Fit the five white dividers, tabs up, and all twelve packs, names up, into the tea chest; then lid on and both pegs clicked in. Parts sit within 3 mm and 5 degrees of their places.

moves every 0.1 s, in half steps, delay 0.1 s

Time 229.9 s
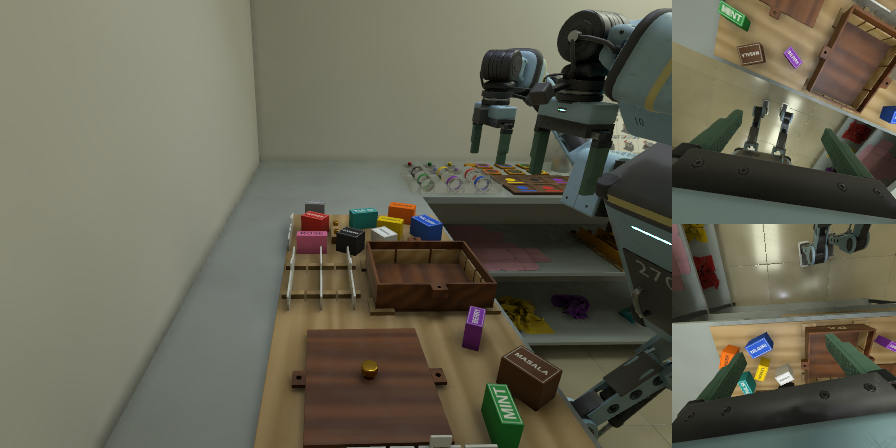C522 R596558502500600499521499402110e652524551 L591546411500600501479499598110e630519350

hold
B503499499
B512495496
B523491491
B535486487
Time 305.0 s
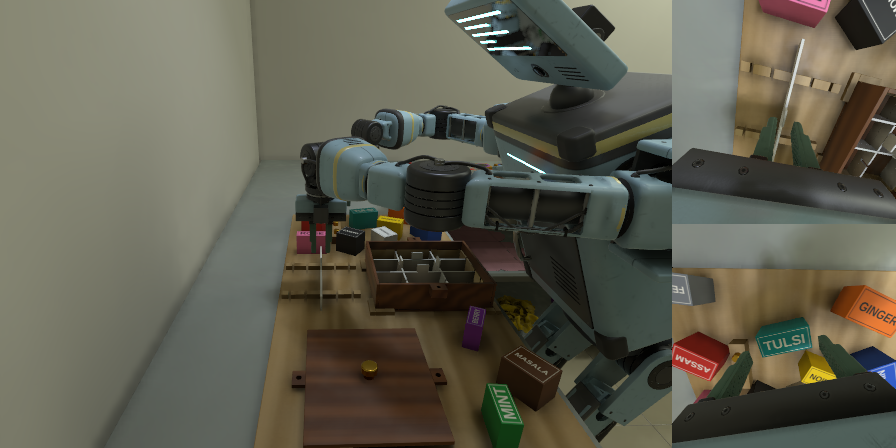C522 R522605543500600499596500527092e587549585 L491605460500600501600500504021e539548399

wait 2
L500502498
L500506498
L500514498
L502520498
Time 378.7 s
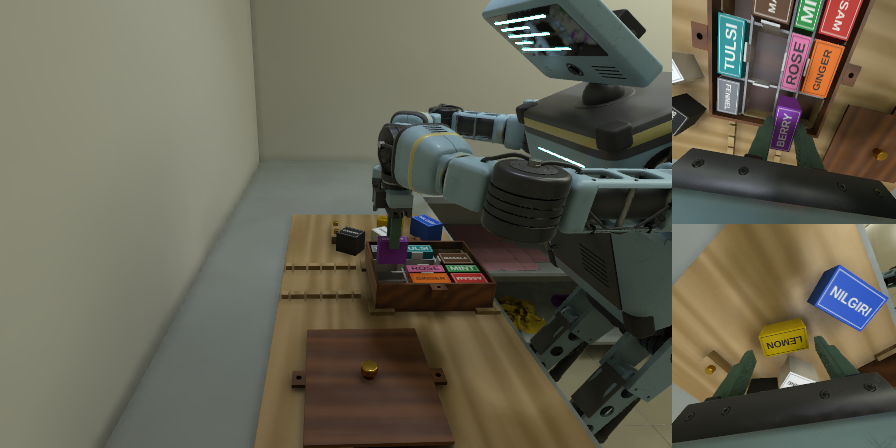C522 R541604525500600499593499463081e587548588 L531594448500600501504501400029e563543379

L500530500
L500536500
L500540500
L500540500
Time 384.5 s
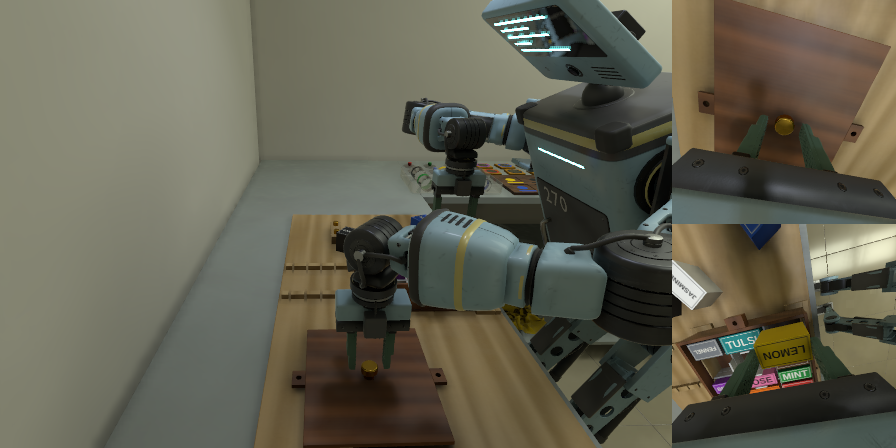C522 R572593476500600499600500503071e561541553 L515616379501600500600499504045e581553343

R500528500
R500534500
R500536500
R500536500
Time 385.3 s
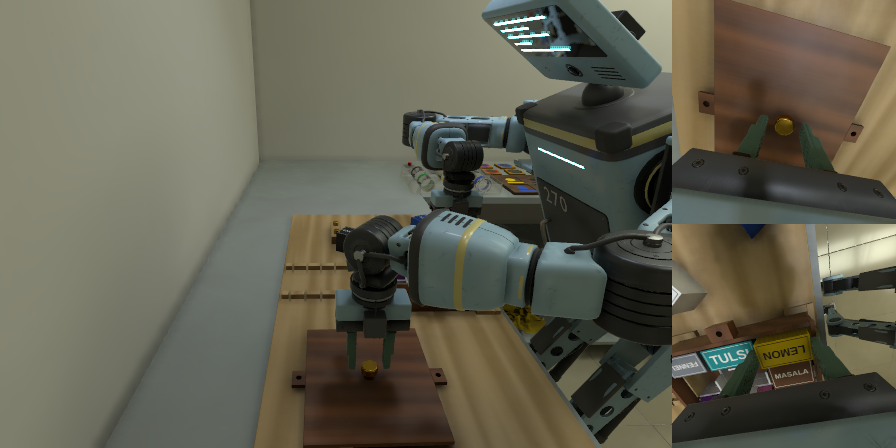C522 R572606476500600499600500503071e561548553 L515616379501600500600499504045e581553343

R500502500
hold
hold
R500500500500498500506
hold
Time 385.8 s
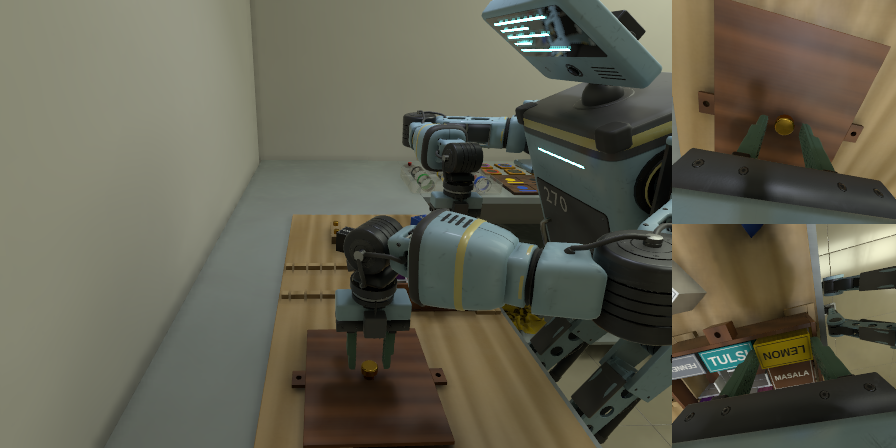C522 R572606476500600499600500503071e561549553 L515616379501600500600499504045e581553343

hold
R500492502
R500482508500498500497e504482506
R493478528500494500500
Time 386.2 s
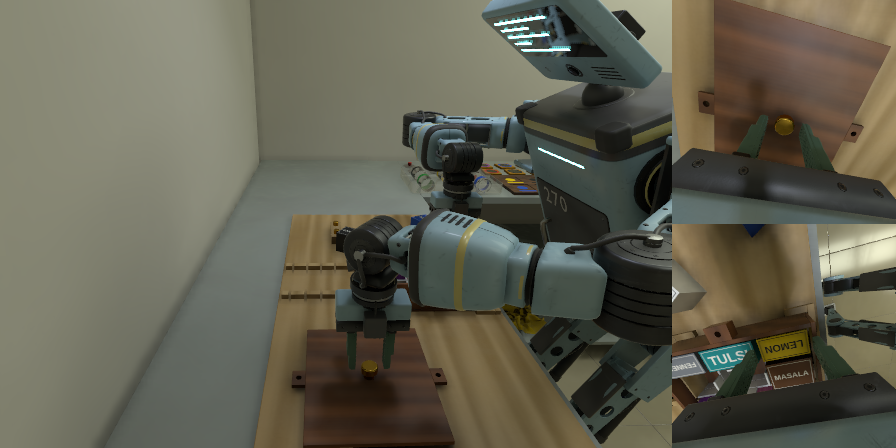C522 R572606476500600499600500504077e561549553 L515616379501600500600499504045e581553343

R488482553500488500497
R482492587500478500500
R481500613500470500497
R486504626500468500500
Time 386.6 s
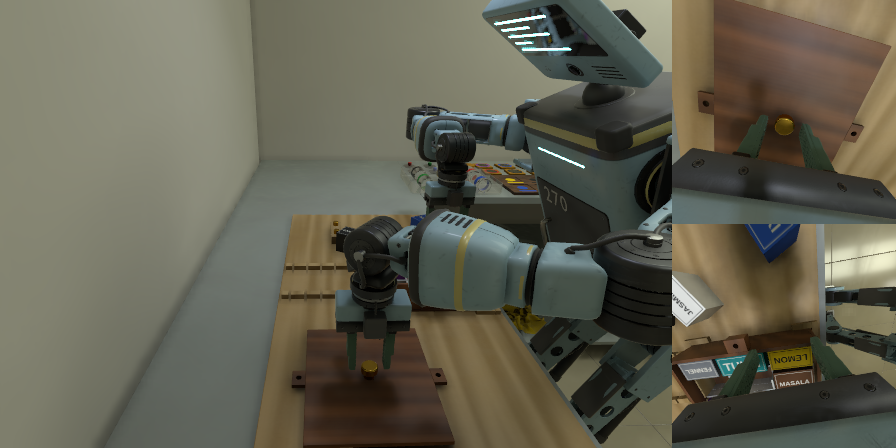C522 R569602487500600498599500513071e567546565 L515616379501600500600499504045e581553343

R492504628502468500497
R499506620502468500500e604496595
R503506608500472498500
R504504578500480498500
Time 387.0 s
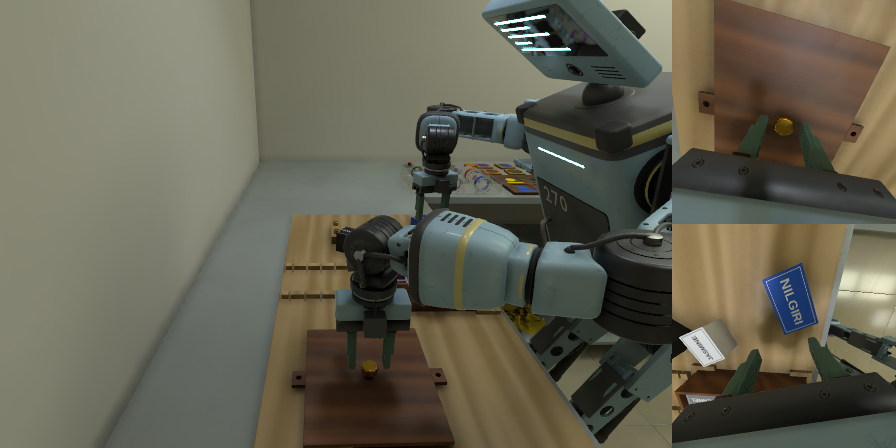C522 R567603514500600498593501536065e588546589 L515616379501600500600499504045e581553343

R504504548502488500500
R501504520502494500500
hold
hold
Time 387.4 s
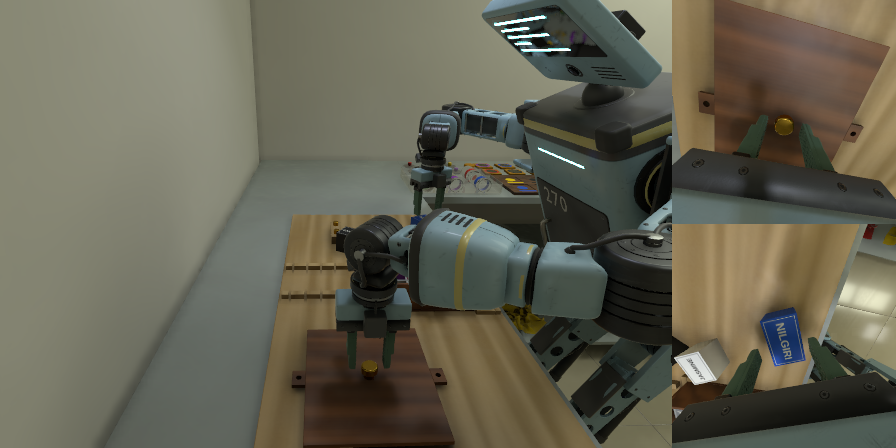C522 R568604525500600498589500546065e600547596 L515616379501600500600499504045e581553343

hold
hold
R500500500
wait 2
R500504500
R502508500
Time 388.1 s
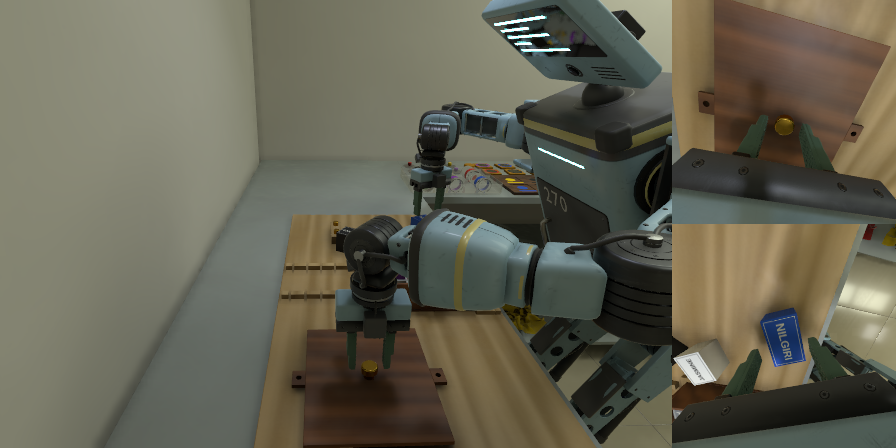C522 R568604525501600499589500546065e600547596 L515616379501600500600499504045e581553343

R502518500
R502524500
R500528500
R500528498500500500497
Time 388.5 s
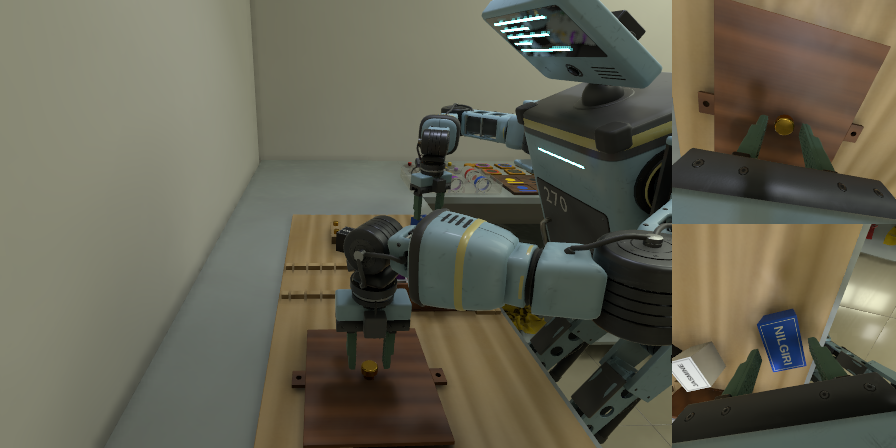C522 R568608525501600499589500546065e600548596 L515616379501600500600499504045e581553343

R500520500
R500512500500500500497
R500504500500500502497
hold
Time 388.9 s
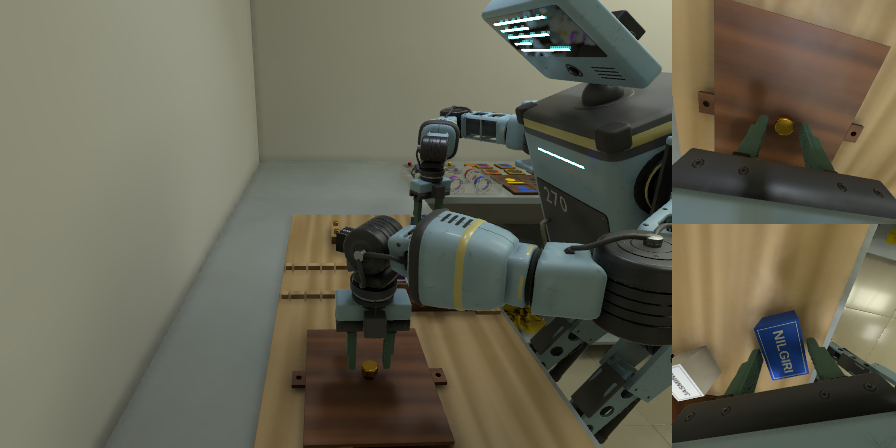C522 R568612525501600499589500546059e600550596 L515616379501600500600499504045e581553343

R500500500500500500497
hold
R500500500500500500497
hold
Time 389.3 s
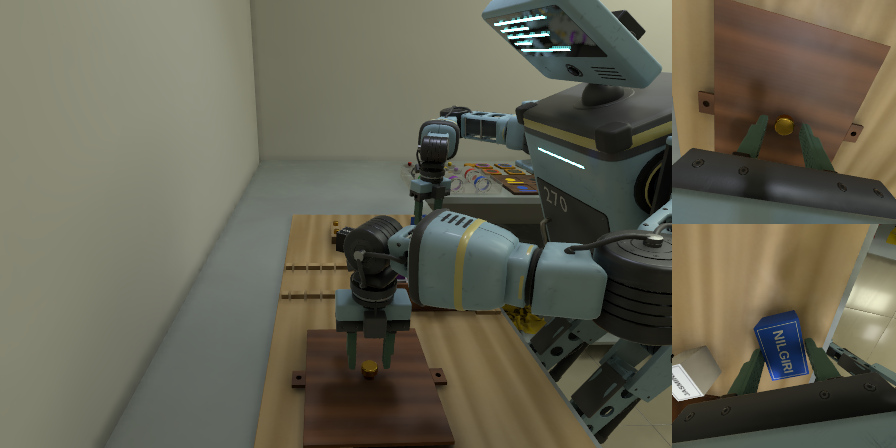C522 R568612525500600499589500546054e600550596 L515616379501600500600499504045e581553343

R500500500500500500497
hold
hold
R500486500500500500497
R500468498
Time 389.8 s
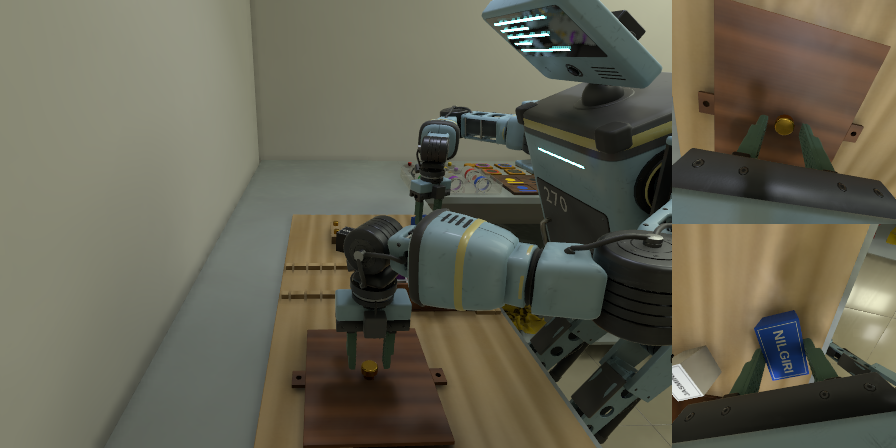C522 R568612525500600499589500546053e600550596 L515616379501600500600499504045e581553343

R498444492500496500500
R493426480500490500500e478468489
R484420449500474500500
R476428417500458500500
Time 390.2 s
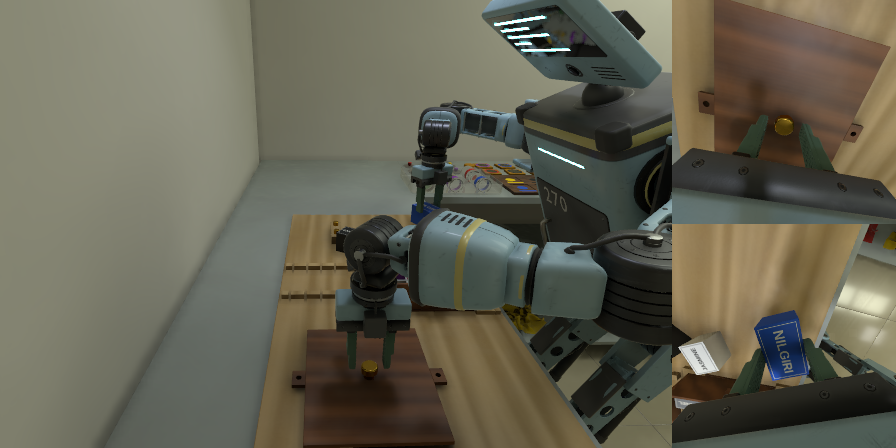C522 R567599522500600499586501551053e598546595 L515616379501600500600499504045e581553343

R471452389500444500500
R466478374500436500500e391484395
R466498370500434500500e401490385
R466504370500434500500e415494382
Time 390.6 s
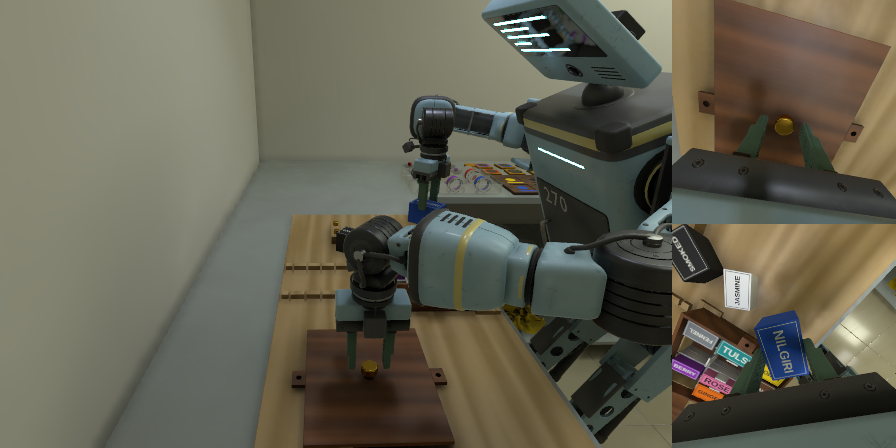C522 R561590498501600499557501582053e577540578 L515616379501600500600499504045e581553343

R466506372498436500500e430502377
R466506376498438502500e445502383
R471506393498444502500
R476506415498456502500
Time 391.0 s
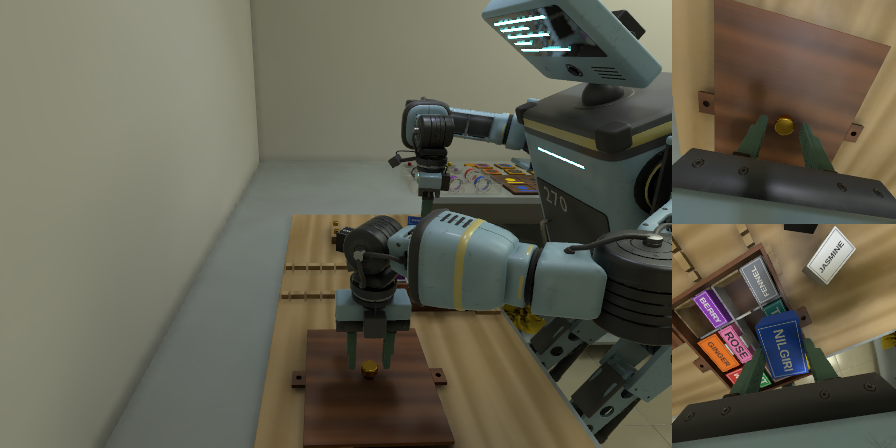C522 R554591471501600499514501599053e561540552 L514616379501600500600499504045e581553343

R484506449498474502500
R493506480500488502500
R496504496
R498502500
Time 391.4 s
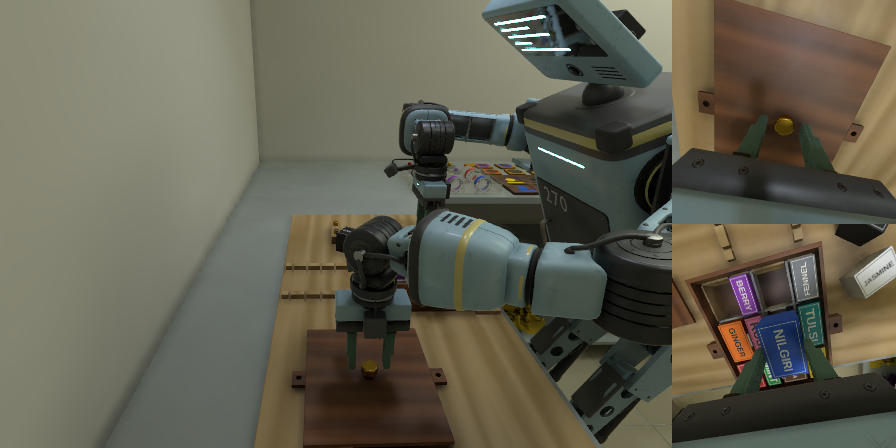C522 R551592462501600499496501600053e557541539 L515616379501600500600499504045e581553343

hold
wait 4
R500502500
R500506500
R500514500
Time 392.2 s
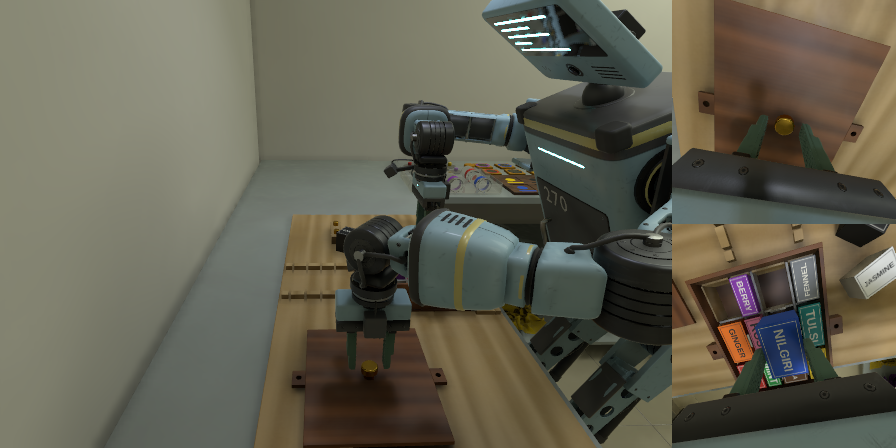C522 R551593462501600498497502600053e557541539 L515616379501600500600499504045e581553343

R500522500498500502500
R500530500
R500536500
R500540500
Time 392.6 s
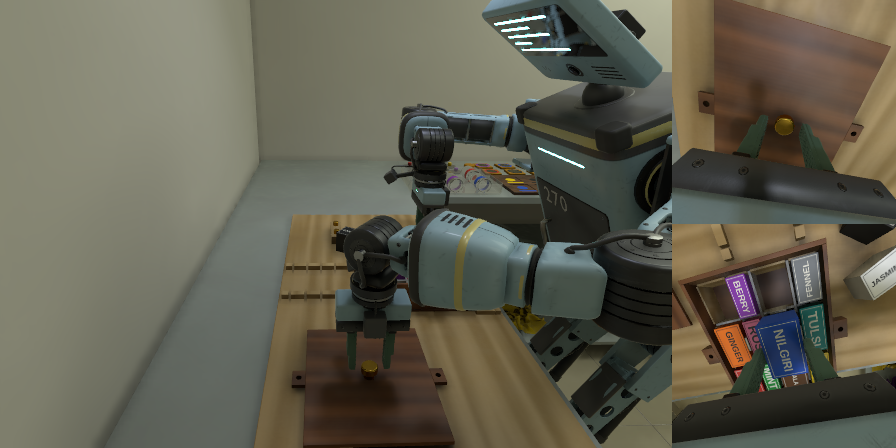C522 R551597462500600498497502600053e557544540 L515616379501600500600499504045e581553343

R500540500
R500534500
R500526500
R500516500
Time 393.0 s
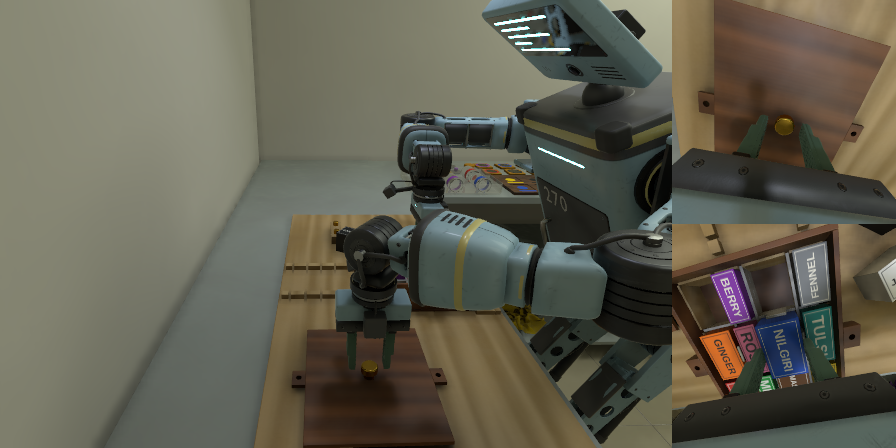C522 R551605462500600498497502600053e557548540 L515616379501600500600499504045e581553343

R500510500
hold
hold
hold
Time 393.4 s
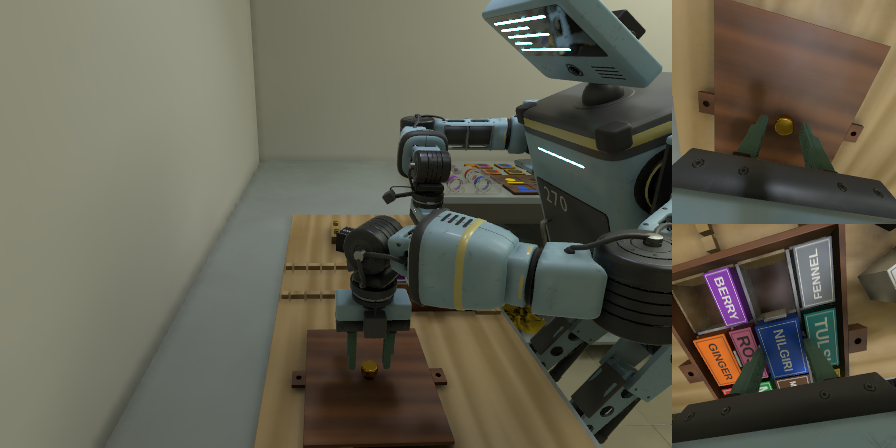C522 R551608462500600498497502600053e557550540 L515616379501600500600499504045e581553343

hold
R500500500500500500506
hold
hold
hold
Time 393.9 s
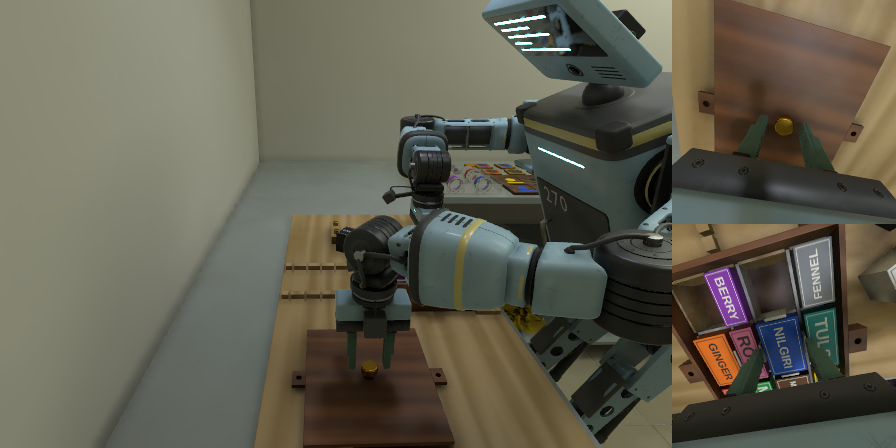C522 R551608462500600498497502600059e557550540 L515616379501600500600499504045e581553343

R500494500e500488500
R502486500
R498476504500502500505
R489470512500504500500
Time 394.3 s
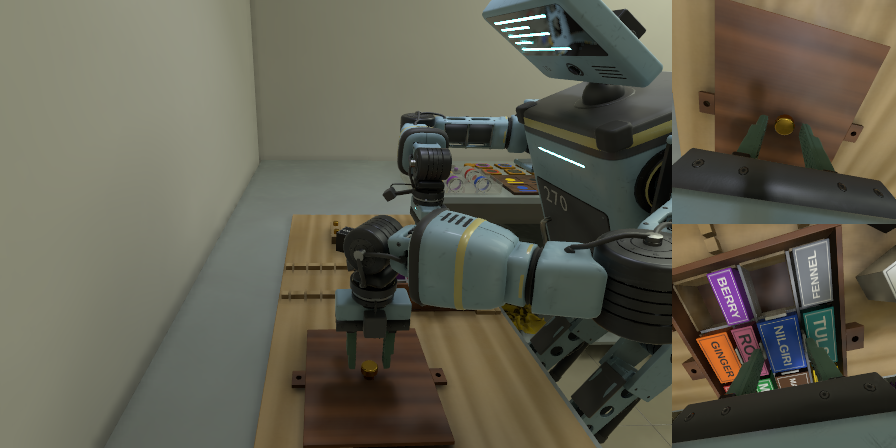C522 R551606462500600498497502600059e557548540 L515616379501600500600499504045e581553343

R473472527500510500500
R452488550500520498500
R433500569500528498500
R420506580500534498500
